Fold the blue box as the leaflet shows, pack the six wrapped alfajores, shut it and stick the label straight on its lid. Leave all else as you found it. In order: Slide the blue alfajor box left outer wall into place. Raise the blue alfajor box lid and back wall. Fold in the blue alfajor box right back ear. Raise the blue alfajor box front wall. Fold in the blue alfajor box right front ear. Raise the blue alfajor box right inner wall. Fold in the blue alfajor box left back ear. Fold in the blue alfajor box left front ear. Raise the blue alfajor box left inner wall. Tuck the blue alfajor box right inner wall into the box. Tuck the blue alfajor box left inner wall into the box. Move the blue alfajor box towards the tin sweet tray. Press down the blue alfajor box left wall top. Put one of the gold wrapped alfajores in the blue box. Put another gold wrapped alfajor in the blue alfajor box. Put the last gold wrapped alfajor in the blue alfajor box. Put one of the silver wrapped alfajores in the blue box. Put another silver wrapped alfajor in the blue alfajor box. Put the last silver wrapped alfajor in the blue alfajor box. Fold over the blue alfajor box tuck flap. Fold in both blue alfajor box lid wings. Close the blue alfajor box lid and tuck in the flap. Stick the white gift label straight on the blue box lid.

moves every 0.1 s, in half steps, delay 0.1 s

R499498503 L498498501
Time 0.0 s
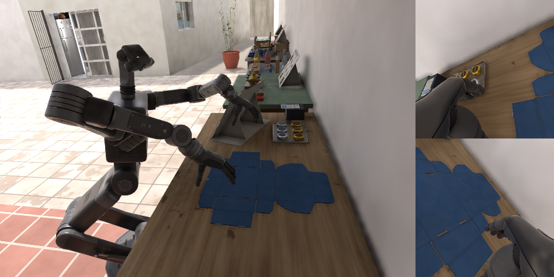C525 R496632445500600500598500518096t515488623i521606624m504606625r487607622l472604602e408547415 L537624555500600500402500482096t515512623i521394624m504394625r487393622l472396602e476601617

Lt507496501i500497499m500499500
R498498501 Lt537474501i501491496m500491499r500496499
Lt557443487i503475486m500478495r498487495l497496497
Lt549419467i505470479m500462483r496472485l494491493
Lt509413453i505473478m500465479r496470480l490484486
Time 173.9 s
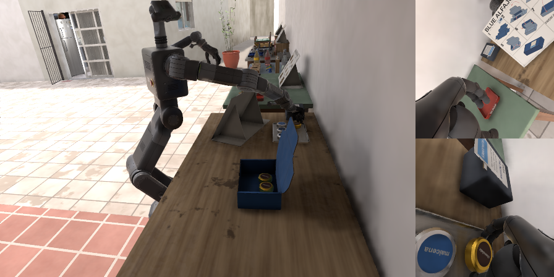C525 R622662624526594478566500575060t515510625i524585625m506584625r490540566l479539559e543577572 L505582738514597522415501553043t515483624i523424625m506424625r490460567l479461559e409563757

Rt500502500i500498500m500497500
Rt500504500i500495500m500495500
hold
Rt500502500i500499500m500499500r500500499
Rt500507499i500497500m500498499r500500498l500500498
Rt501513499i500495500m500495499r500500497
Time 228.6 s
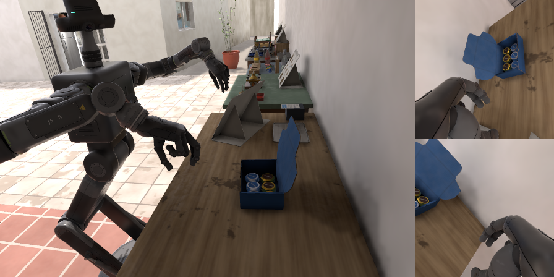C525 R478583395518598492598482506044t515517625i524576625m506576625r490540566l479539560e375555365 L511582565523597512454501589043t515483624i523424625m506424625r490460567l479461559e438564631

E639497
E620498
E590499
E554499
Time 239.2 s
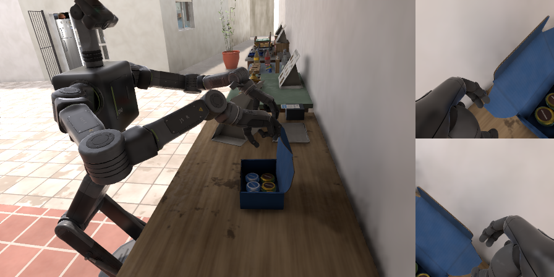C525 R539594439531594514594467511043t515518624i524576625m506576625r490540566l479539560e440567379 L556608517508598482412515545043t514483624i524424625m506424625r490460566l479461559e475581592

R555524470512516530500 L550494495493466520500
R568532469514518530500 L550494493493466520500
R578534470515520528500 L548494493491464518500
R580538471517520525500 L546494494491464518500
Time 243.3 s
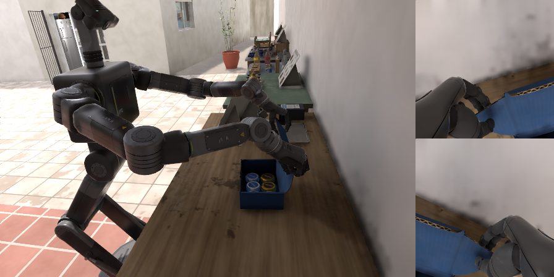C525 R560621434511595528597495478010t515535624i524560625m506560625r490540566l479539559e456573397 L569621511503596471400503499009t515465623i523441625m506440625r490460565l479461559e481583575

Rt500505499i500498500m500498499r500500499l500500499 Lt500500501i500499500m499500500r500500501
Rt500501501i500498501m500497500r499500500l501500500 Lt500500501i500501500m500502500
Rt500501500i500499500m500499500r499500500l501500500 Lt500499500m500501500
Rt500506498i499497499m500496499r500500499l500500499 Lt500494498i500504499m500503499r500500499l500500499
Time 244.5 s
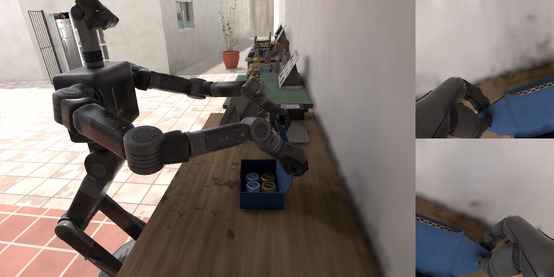C525 R560621434511595528597495478005t515536624i524557626m506557625r490540566l479539560e456573397 L569621511503596471400503499000t516458622i523444624m506444624r490460561l479460556e481583575

Ll500500498
Rt500504500i500495499m500495500 Lr500499497l500500498
Rt500503499m500499499l500500499 Ll500499498
Rt501509497i499495498m500497498r500501498l500500498
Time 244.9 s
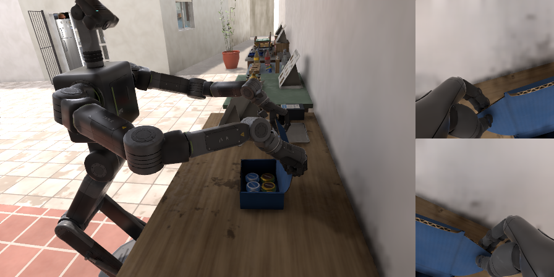C525 R560621434512595528597495478000t515538625i524553626m506553626r490540566l479539560e456573397 L569621511503596471400503499000t516458622i523444624m507444624r490459558l479460553e481583575

Rt502514494i498493497m499495496r500500497l501500497 Lm499505498r499499499l500499498
R496496503500502500500t502514495r500500497 L496498501
R492496501500504500500t501514495i498491497m499493497r500500497l501501497 L494498501500496500500
R482496503502512502500r500500497 L484498501498488500500r500499499
R471498507503526504500r500500497l500500498 L472498501496476501500
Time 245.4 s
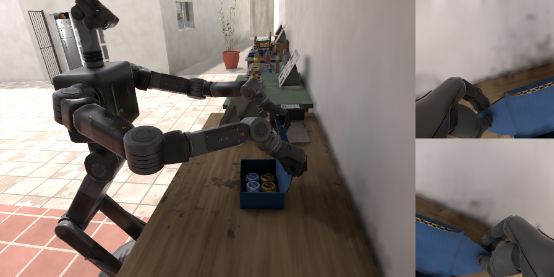C525 R559621434512595528597495477000t515539624i524552626m506553625r490540563l479539556e456573396 L568621511503596471400503498000t516458622i523444624m506444624r490458557l478459551e481583575

R461498509505536503500t502514495i497492497m500494497r500500497l500500498 L462500501494468503500
R457500512507540503500 L456502502494464503500e492510512
R456502514509540502500r500501497l500501498 L455504500492462503500
R456506516511540502500 L453506498490460502500
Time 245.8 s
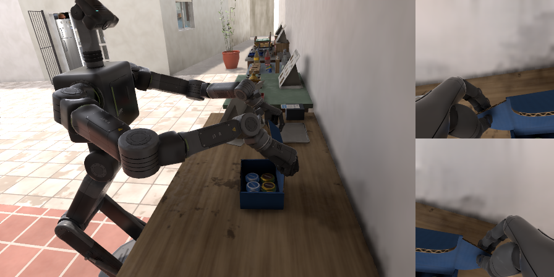C525 R553621435516595528590497457000t514539624i524551626m506553625r490540559l479540554e453574393 L563621511508595469402501480000t515458622i523445624m506443624r490458556l478459551e479586578

R457508518514540497500 L453510496486460501500
R457512518517538495500r500501499l500501499 L452514495482462499500t502492497i500501500m500507497r500499500
R459516522519536492500e487522494 L456518492479464498500
R464516523521536492500 L459518489477464498500
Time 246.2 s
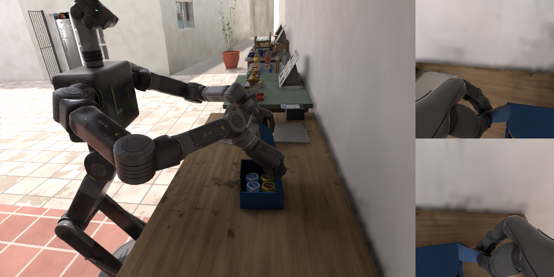C525 R546622437525592530575501434000t514539624i524551626m506554625r490541557l478541552e450577391 L555622511517592464411499455000t514459622i522445624m506443624r490458556l478459551e476590580

R470516524524536496500t504515495m500493497r499501499l500501499 L467518488478464500500
R476514523526534499500 L473516487476466504500
R482514524529532501500 L479514486473466509500
R486512523529530503500 L481514485472468511500e493522483
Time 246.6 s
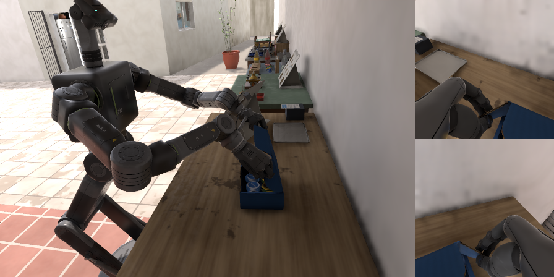C525 R540624440537586536557509419000t515538624i524551626m506553625r490542556l478542551e448582391 L548624509527586456424491436000t515459623i523445624m506444623r490457556l478459551e473597579

R486514523531528502500 L483516487469470510500
R488514523533528500500 L483516487469472508500
R488516523534526496500 L483518485466472504500
R490516524533526494500e489524504 L485516484466472502500t502489496m499504499
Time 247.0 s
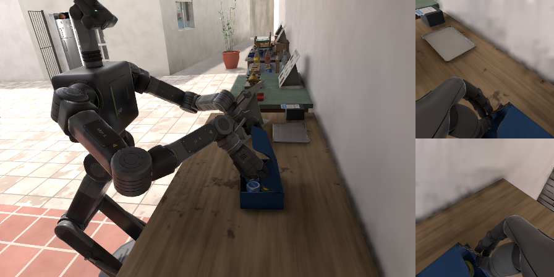C525 R537626443545578543540526412000t515537625i524551626m507553624r490542556l478542551e447586392 L545626507533578447439474425001t515461623i523445624m506444623r490457556l478459551e471601577

R490516524533526492500i498494497m499495498r500501500 L485518484467472500500
R491516526532524488500 L485518484467474496500
R488520523525520483500 L483522487472478489500i501500500
R485522517518516476500 L482524491476484482500
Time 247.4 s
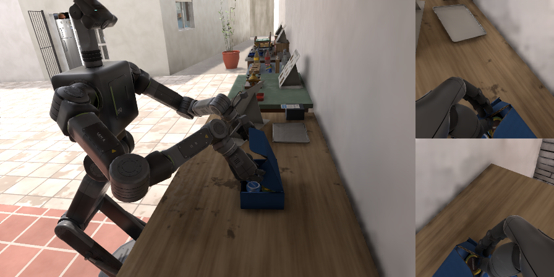C525 R536628446559565548525541412004t515535625i524552625m506555625r490543556l478542551e444591393 L543627504545565439454459422003t515463624i523445624m506443623r490457556l478459551e466608575

R482526515509508470500e456560504 L483528495485490472500e459538518
R482530511501500463500e439576509 L480532500489498463500e449542523
R479532510499496460500e429582513 L480534500493502461500e436550518
R479532508497494460500e430572515 L478532500495504462500e426554505
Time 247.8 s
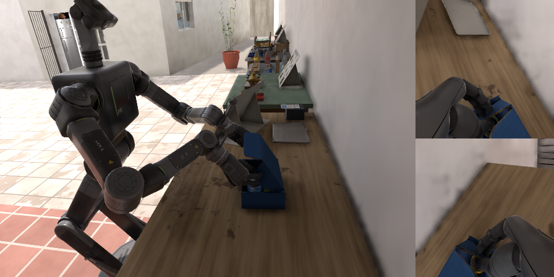C525 R533632448573551546526541413005t515534625i524552625m506556625r490543556l478542551e437602394 L540632503560550437453459422004t516463624i524445624m506442624r490457556l478459551e458616577

R479532508497494464500e432564518 L480534500496504464500e424552498
R481532508498494468500t503520493i499494498m500492497e435558522 L482534499494504467500e424548494
R483532507499494470500e438554528 L482534499495504470500e427544489
R485532507499494472500e441550531 L484534499495504474500e430538484
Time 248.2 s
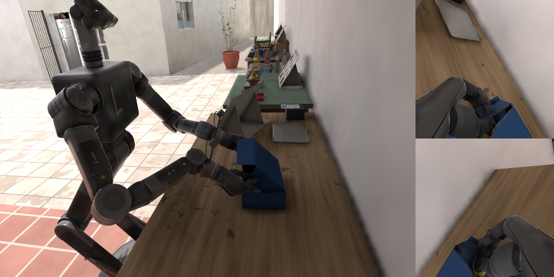C525 R530637448582534545536530412005t515534625i524552626m506556625r490543556l478542551e424615397 L537637504569533436443469424004t517463624i524444624m505442624r490457556l478459551e445625578

R487524506498494480500e454538525 L486526499496504480500e448528485
L491516498498504490500e470514491
hold
hold
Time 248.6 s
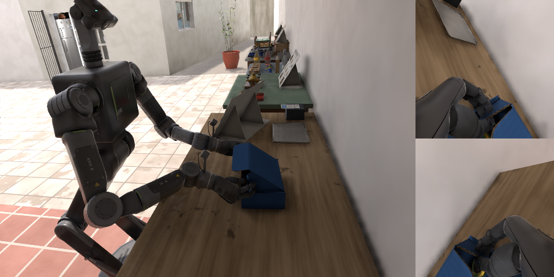C525 R528642448586524546541523412005t516535625i525553626m507556625r490543556l478542551e416622402 L535642504572523435439477424004t516463624i524444624m506442625r490457556l478459551e435631575

hold
Rt502515495i498495498m499494498 Lt499488496i499500500
Rt500504499i499499500m500498500 Lt499490497i500499501m500506498
Rt500499500i500501500m500501500 Lt499491497i500498501m500505498
R501500504t500499500i500501500m500502500 Lt499492498m500505499
Rt500498500i500502500 Lt499493498m500504499
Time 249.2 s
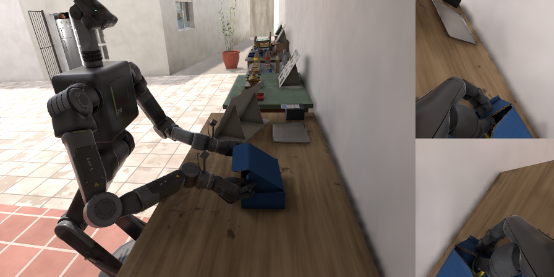C525 R528642448586523546541523412007t516533625i525554626m507557626r490543556l478542551e416622402 L535642504572523434439477424005t516463624i524443625m506441625r490457556l478459551e434631575

Rt500498500i500502500m500503500 Ll500500501
Rt500495499i500508499m500506499r500499502l500499501 Lt499494498r500500501
Rt500491499i501514499m500511500r500498503l500499502
R500500502t500494499i501516498m499508500r500497504l501498505 Lr500501501l501500501
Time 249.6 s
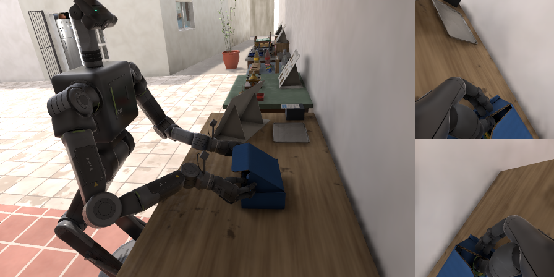C525 R528642449585523547542524412013t515531625i525557626m507561625r490543556l478542551e416622402 L535642504572523434439476425006t516463624i524442625m506441625r490457556l478459551e434631575

Rt500497500i499507500r500499506l501499503
Ri498500501r500500504l501498505 Lt499495498i500502499m500503499
Rt500501500r500500502 Lr500500501
R500498500500500498500r500500502
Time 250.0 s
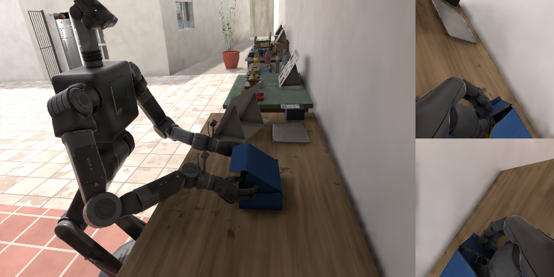C525 R528642449585523547542524412030t515525625i524570625m506569625r490541563l478540556e416622402 L535642504571523434438476425005t516462624i524442625m506441625r490458558l479459552e434631575

R498498498497502492500r500500502l500500502 Li499500500l500501501
R494498499494504489500r500500502e481520518
R486498499491504485500r500500502
R480498500490504488500t500499500i500501500m500501500e465524523
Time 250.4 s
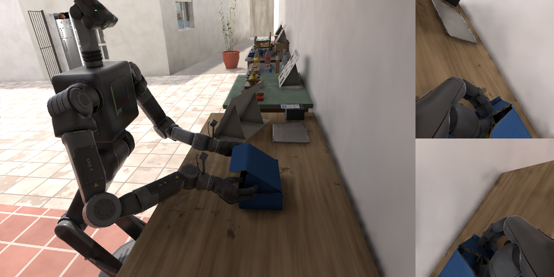C525 R528642449586521546542520412028t515525625i523568626m506569625r490541565l478539559e414623403 L535642504571523434438476425005t516462624i523442625m506441625r490458558l478460553e434631575

R471498497493504497500e462518517
R463500499498502509500e459514511
R455500498497498517500e457508500
R451498497494494521500t500499500i500501500e457502488
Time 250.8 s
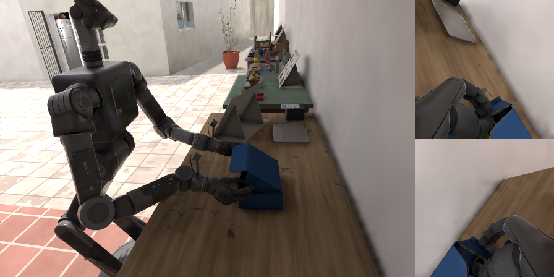C525 R523642448588521543541515410030t515525625i523569626m506569625r490540566l478539560e407627406 L535642504571523434438476425005t516462624i523442625m506441625r490458558l478460553e434631575

R452494491489486520500e460488471
R456490482485478517500t500499500m500501500e464474450
R467488474481470509500
R475486472479466506500t500499500i500501500m500502500
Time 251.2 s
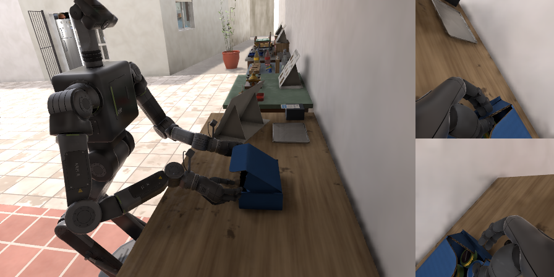C525 R513642447580535548546515412031t515524625i523570626m506570625r490540566l478539560e399625401 L535642504571523434438476425005t516462623i523442625m506441625r490458558l478460553e435631575

R479484473478466502500t500499500m500501500
R484480481476466502500t500498500i500502500m500501500
R488476490476466500500 Li501500500m500504499
R489470498474468501500m500501500
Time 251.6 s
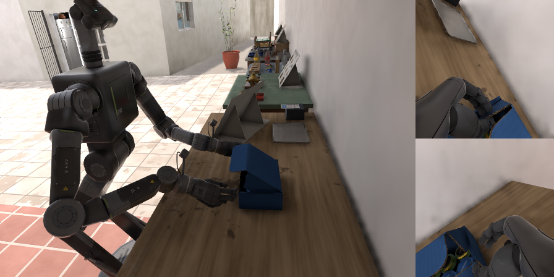C525 R508639442567545559564504423033t515523625i523571626m506571625r490540566l478539560e397614387 L535642504571523434438476425005t516462623i523442625m506441625r490458558l478460553e434631575

R491464504472470501500t500499500m500501500
R491456506469472499500t500498500i500501500m500502500
R493448507469472498500
R492446510469474498500i500502500
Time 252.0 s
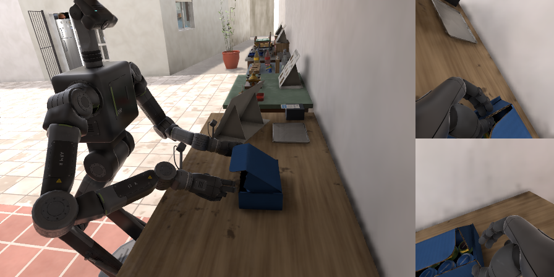C525 R506633442555557562578491438036t515521625i523572626m506573625r490540566l478539560e400602378 L535642504571523434438476425005t516462623i524442625m507441625r490458558l478460553e434631575

R494446511467474498500e525440471
R492446514467476496500t500499500m500501500e524444475
R494450513466478494500
R495458515466480492500
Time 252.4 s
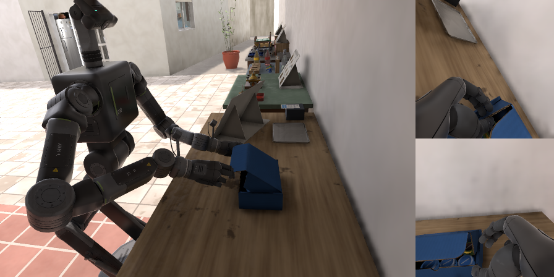C525 R504623444546569556587478456039t515520625i523574626m506574625r490540566l478539560e405591372 L535642504571523434438476425005t516462623i524442625m507441625r490458558l478460553e434631575

R500468520464482490500
R505476530463484488500
R515484546463486488500
R524488563463488488500
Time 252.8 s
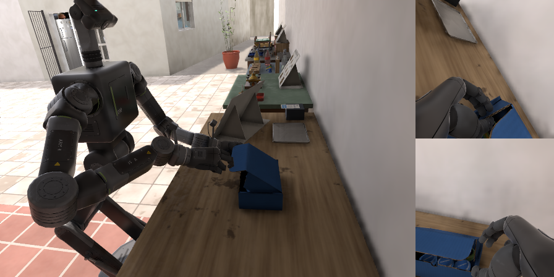C525 R504617447544578544590464474040t515519624i523574626m506574625r490540566l478539560e410588371 L535642504571523434438476425005t516462623i524442625m507441625r490458558l478460553e434631575

R531490582463490486500
R539490592463492484500e598546570
R543492602462496483500e605546586
R546494607464498482500e603542599
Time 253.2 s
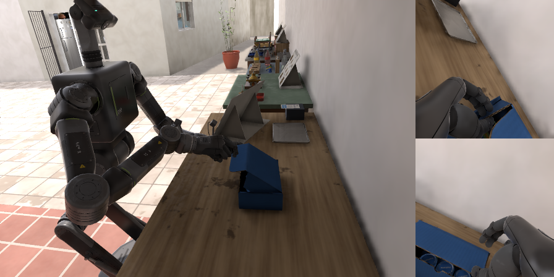C525 R509616460549583527587452491040t515519624i523574626m506574625r490540566l478539560e425596381 L535642504571523434438476425005t516462623i524442625m507441625r490458558l478460553e434631575

R549496611466500482500e595538609 Lt500496499i499502500
R547496603470500481500e583526607
R537498570481500485500 Lt499496499i500501500
R525506538490500492500
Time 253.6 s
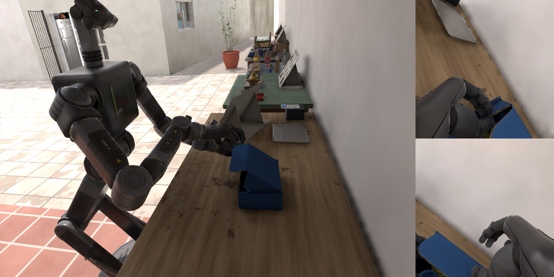C525 R519615480558581509581441504040t515519624i523574626m506574625r490540566l478539560e443603401 L535642504571523434438476425005t516463624i523443625m507442625r490458558l478460553e434631575

R514518512
R508530501
R506544497
R504546497
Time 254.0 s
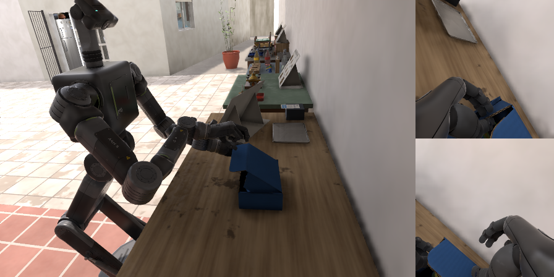C525 R523618485561579505579439507040t515519624i523574626m506574625r490540566l478539560e446605407 L535642504571523434438476425005t516463624i524443625m507442625r490458558l478460553e434631575

R500530500
hold
R498502500
hold
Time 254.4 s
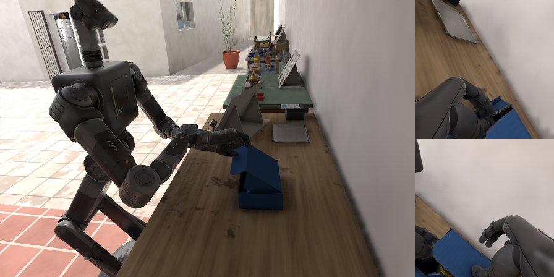C525 R524624485561579505579438507039t514521624i523574626m506574625r490540566l478539560e444607407 L535642504571524434438476425005t515463624i524443625m507441625r490458558l478460553e434631575

Rt501498500
hold
Rt501497500
L500496500
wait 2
